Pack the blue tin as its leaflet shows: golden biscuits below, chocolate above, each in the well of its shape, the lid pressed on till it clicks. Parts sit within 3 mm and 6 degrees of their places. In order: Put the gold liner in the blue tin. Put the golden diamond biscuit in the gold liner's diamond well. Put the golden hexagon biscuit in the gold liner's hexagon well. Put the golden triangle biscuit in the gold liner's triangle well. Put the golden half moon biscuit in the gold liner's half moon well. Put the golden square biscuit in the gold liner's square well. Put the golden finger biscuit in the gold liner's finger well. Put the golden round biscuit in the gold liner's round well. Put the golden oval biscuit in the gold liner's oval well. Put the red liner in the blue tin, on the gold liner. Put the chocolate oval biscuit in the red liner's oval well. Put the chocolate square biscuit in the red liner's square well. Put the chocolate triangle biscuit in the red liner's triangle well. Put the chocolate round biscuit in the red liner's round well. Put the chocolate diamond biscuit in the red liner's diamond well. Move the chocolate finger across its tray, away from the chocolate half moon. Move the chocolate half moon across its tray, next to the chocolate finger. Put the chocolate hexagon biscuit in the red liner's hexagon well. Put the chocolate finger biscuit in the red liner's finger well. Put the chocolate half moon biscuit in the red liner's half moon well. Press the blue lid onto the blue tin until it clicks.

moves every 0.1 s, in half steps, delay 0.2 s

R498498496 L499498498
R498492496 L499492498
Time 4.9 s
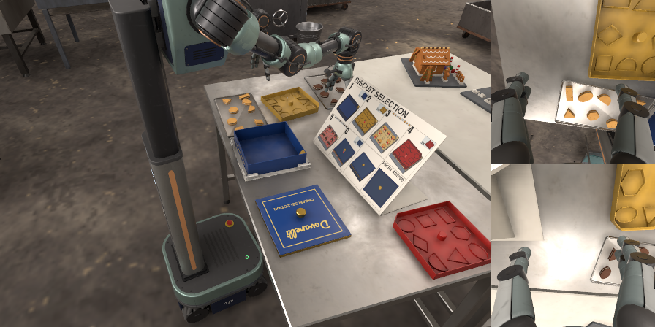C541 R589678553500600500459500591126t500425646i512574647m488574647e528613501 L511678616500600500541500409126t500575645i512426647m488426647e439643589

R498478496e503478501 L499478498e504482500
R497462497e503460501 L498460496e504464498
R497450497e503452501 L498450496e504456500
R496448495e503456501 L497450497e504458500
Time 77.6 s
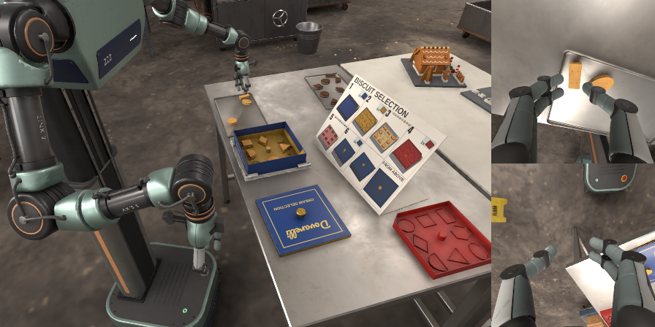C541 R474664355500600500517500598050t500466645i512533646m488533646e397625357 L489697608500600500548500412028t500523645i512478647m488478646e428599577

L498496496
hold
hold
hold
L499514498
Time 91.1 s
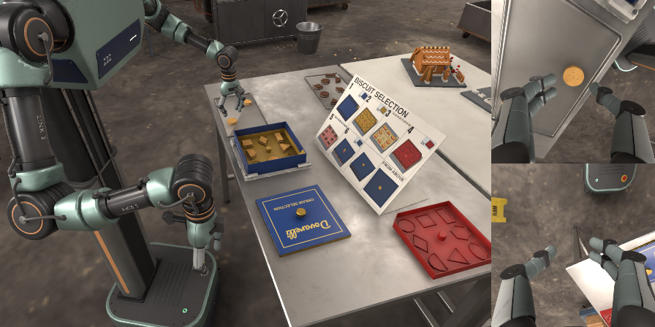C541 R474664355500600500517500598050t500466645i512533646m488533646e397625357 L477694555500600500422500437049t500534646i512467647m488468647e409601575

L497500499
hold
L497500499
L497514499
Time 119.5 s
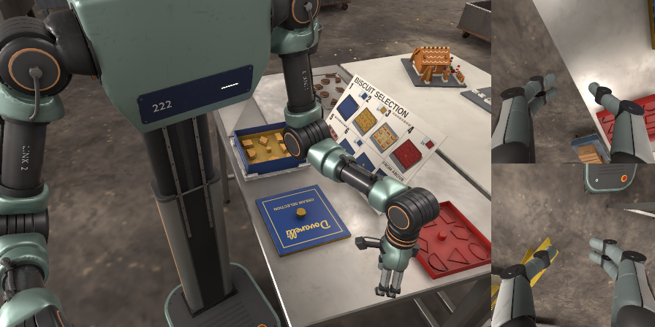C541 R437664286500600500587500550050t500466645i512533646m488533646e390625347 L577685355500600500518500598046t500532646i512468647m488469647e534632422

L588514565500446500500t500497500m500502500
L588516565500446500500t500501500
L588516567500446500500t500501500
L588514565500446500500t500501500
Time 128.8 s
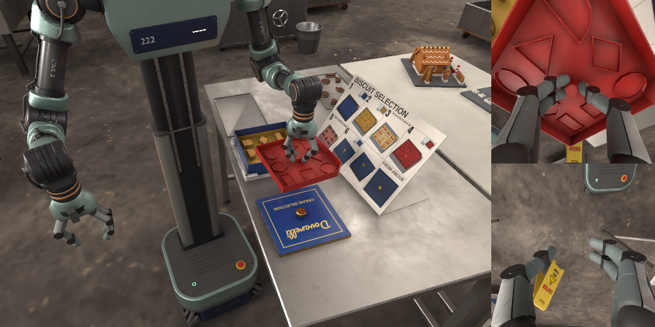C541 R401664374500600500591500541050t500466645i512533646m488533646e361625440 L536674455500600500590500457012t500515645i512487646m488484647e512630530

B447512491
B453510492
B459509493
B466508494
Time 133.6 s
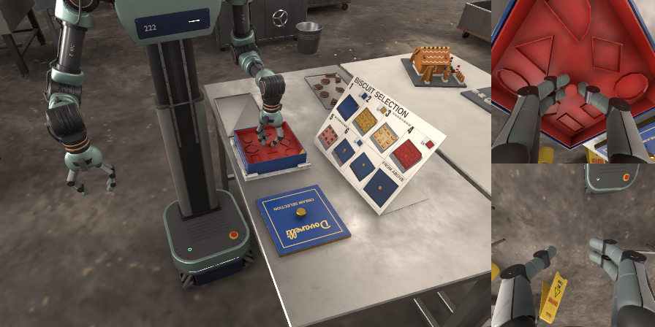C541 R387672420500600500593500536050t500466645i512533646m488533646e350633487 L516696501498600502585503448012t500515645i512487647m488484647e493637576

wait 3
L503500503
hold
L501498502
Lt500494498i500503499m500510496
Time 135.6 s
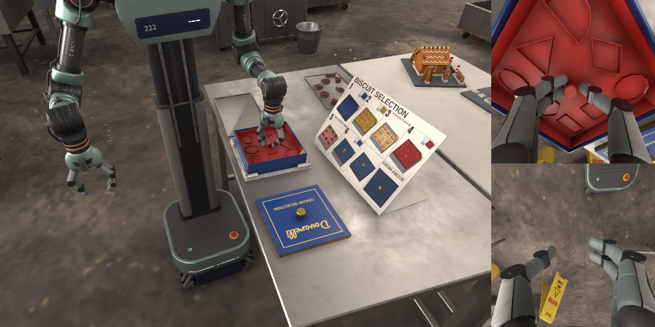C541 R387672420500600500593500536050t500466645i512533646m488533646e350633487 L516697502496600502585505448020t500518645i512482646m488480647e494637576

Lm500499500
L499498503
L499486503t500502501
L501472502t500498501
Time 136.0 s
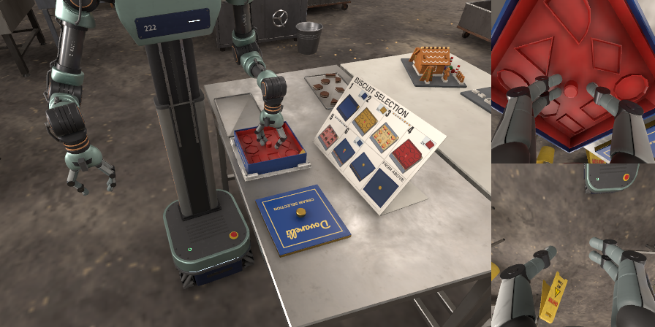C541 R387672420500600500593500536050t500466645i512533646m488533646e350633487 L516697502496600502585504448038t500530645i512475646m488475646e494637576

L501462502t500496500
L500456500
L498458501t500497500
L499466503
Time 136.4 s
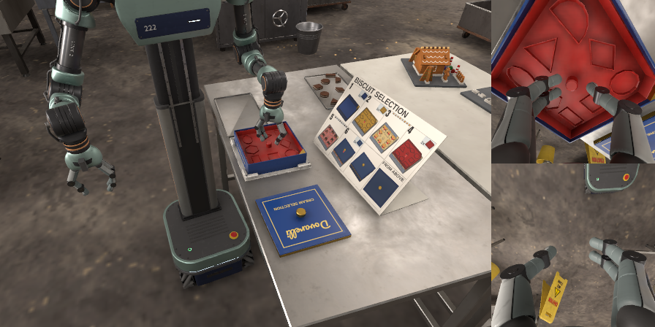C541 R387672420500600500593500536050t500466645i512533646m488533646e350633487 L516691502496600502585504448036t500528645i512475646m488474646e495637576

L501480502
L501492502
hold
hold
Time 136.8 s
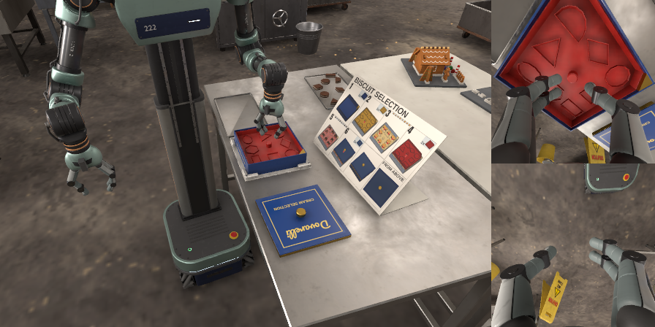C541 R387672420500600500593500536050t500466645i512533646m488533646e350633487 L516685502496600502585504448034t500526646i512475646m488474646e497637576

B500500501
B500500509
B500501525
B501502542
B501503554
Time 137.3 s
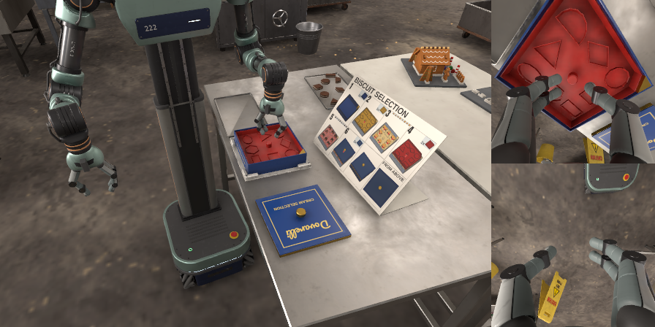C541 R389672419500600500593500538050t500466645i512533646m488533646e350633486 L517685503496600502586504449034t500526646i512475646m488474646e497637577

B501503563
B501503565
B501503561
B501503552
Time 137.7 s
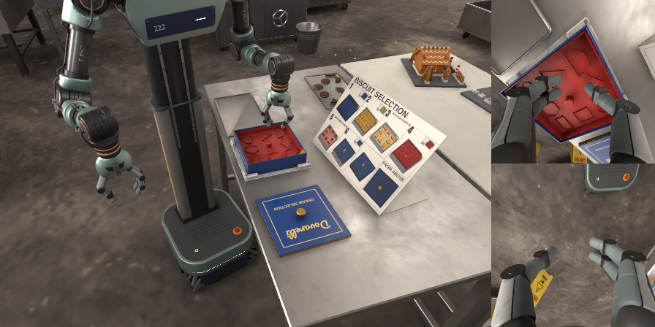C541 R412672414500600500585500553050t500466645i512533646m488533646e361633475 L524685518496600501593505465034t500526646i512475646m488474646e492637587

B501502540
B500501524
hold
hold
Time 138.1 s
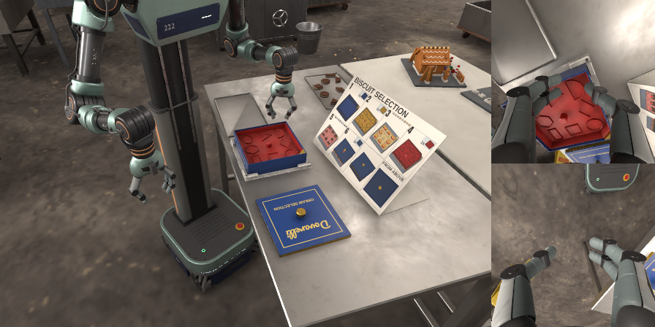C541 R432671413500600500577500564050t500466645i512533646m488533646e374633465 L528685532495600501598505478034t500526646i512475646m488474646e486637596

hold
hold
hold
hold
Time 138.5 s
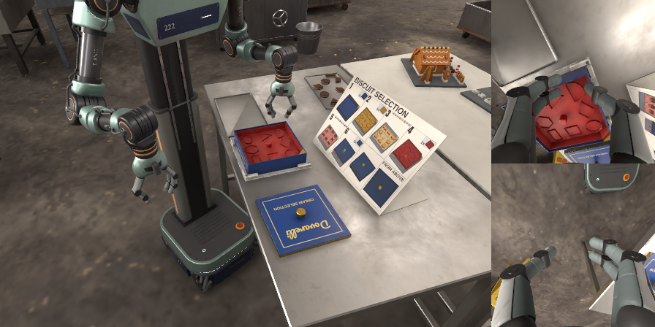C541 R433672413500600500576500565050t500466645i512533646m488533646e376633464 L527685533496600501598504479034t500526646i512475646m488474646e485637597

hold
hold
L518494517500488500500
L541492531502476499500t500503500i500497500m500498500
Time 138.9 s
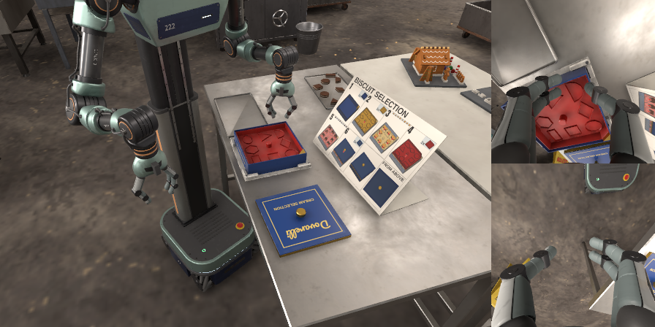C541 R433672413500600500576500565050t500466645i512533646m488533646e376633464 L528685533495600501598505479034t500526646i512475646m488474646e485637597

L561494544502466499500
L574496554500458500500
L579500560499452498500
L582502561501450497500
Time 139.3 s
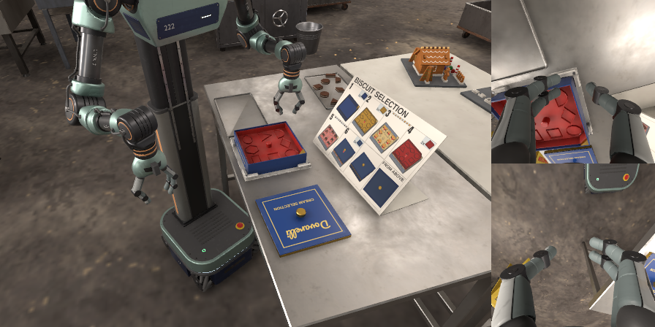C541 R433672413500600500576500565050t500466645i512533646m488533646e376633464 L537684539496600501600504499038t500528646i512473647m488473646e500632607

L582508561502450499500
L583514559501450497500
L579520556501452497500
L578522557499454498500
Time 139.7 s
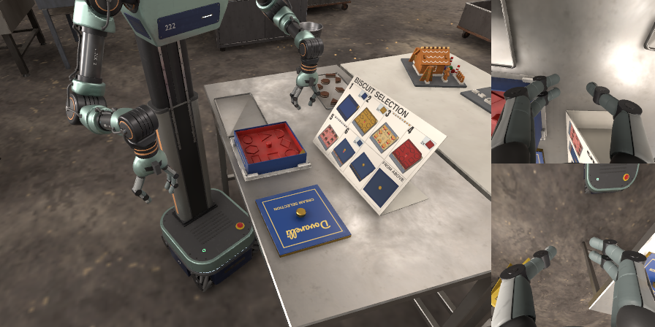C541 R433671413500600500576500565050t500466645i512533646m488533646e376633464 L556686553497600501594503535040t500529646i512472647m488473646e525610622

L581524560499452498500
L581522560501452497500
L580516558501452497500
L580510558501452497500
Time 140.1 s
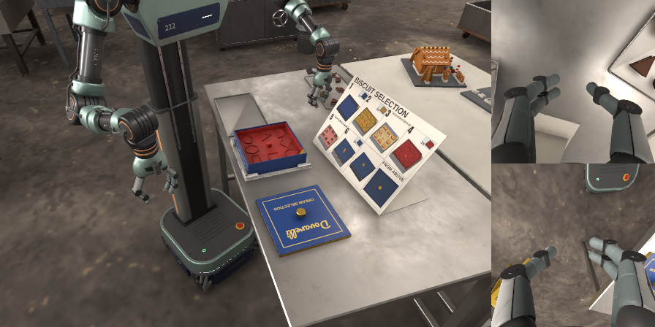C541 R433672413500600500576500565050t500466645i512533646m488533646e376633464 L574691565497600500575502566040t500529646i512472647m488473646e535598625

L580504558501452497500
L580500558501452497500
L581498560501452497500
L578500559501454497500
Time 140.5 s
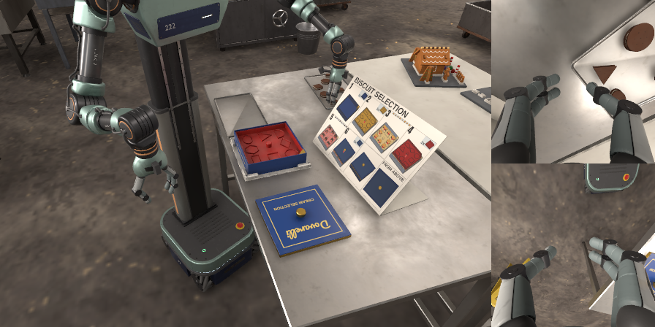C541 R433671413500600500576500565050t500466645i512533646m488533646e376633464 L592693578498600500546501589040t500529646i512472647m488473646e539596623

L572502555501456497500
L562506546499462498500
L543512532499472498500
L525516520501482497500
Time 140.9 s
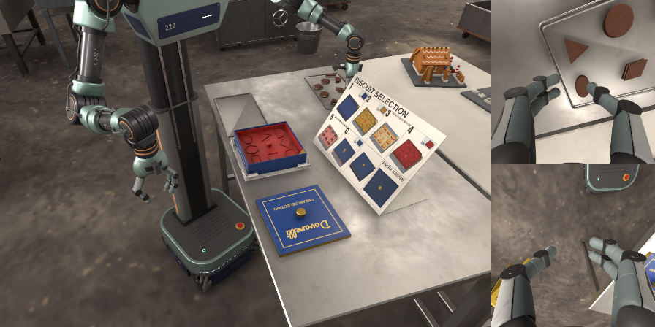C541 R433671413500600500576500565050t500466645i512533646m488533646e375633464 L609694590499600500513500599040t500529646i512472647m488473646e541601617

L508510510
L502502504
hold
hold
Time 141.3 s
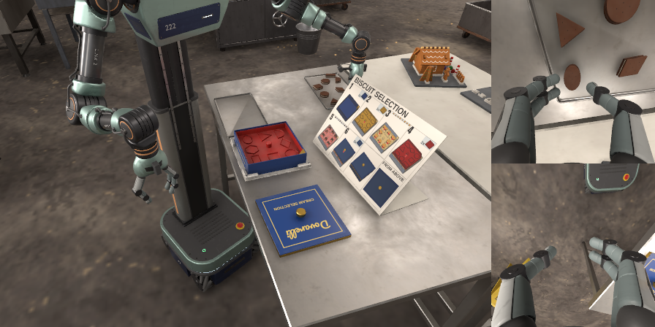C541 R433672413500600500576500565050t500466645i512533646m488533646e375633464 L614697594500600500502500600040t500529646i512472647m488473646e543605610

hold
hold
hold
L496496500
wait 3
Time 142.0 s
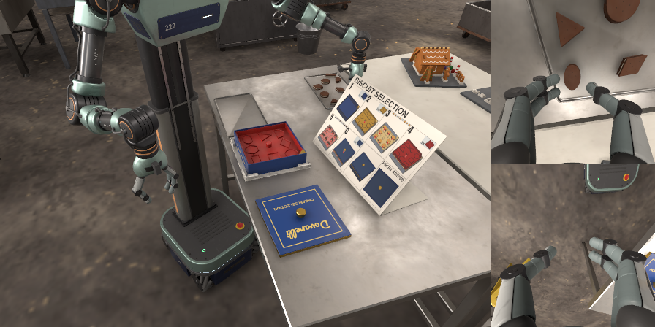C541 R433671413500600500576500565050t500466645i512533646m488533646e375633464 L614697594500600500502500600040t500529646i512472647m488473646e543605610

L496516500
L495532498
L497532497
L497524499
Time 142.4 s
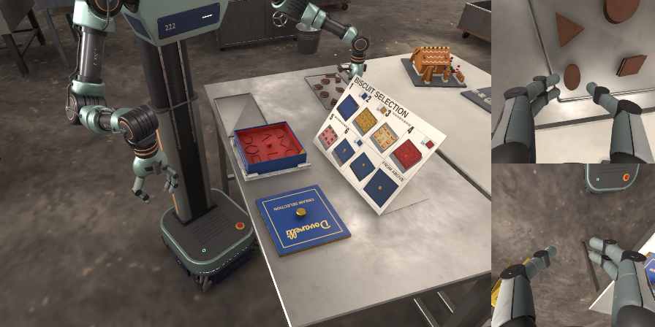C541 R433671413500600500576500565050t500466645i512533646m488533646e375633464 L614698594500600500502500600040t500529646i512472647m488473646e543606609

L496518500
L496508502
L497502499
hold
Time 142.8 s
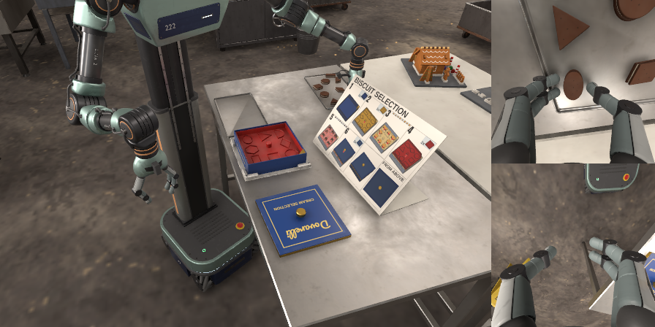C541 R433672413500600500576500565050t500466645i512533646m488533646e376633464 L614704593500600500502500600040t500529646i512472647m488473646e543610604

hold
Lt500496500i500504500m500504500
Lt500492500i500507500m500507500
Lt500496499i500502500m500502500
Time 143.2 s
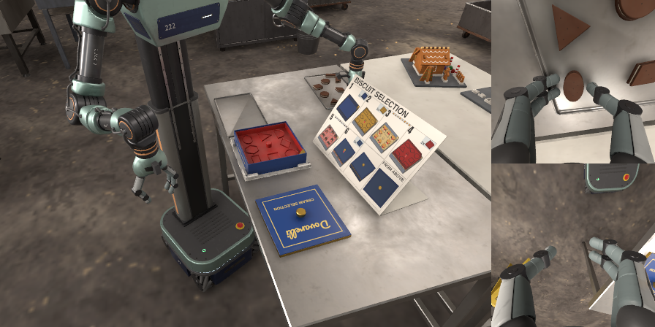C541 R433671413500600500576500565050t500466645i512533646m488533646e375633464 L614705593500600500502500600040t500529646i512472646m488473646e543611603

Lt500494498i500504499m500504499
Lt500494498i500504499m500504499
Lt500495499
hold
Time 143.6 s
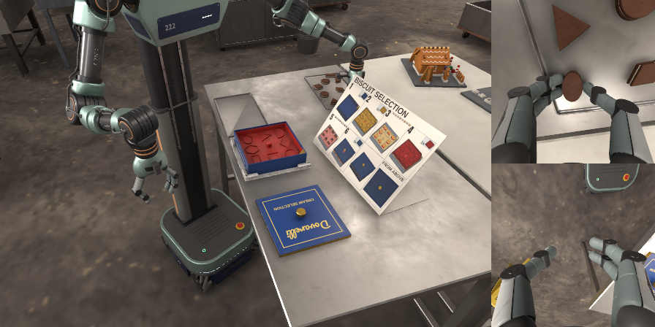C541 R433672413500600500576500565050t500466645i512533646m488533646e376633464 L614705593500600500502500600029t500523644i512477646m488477646e543611603

hold
hold
L497494503
L499488503
L498476501
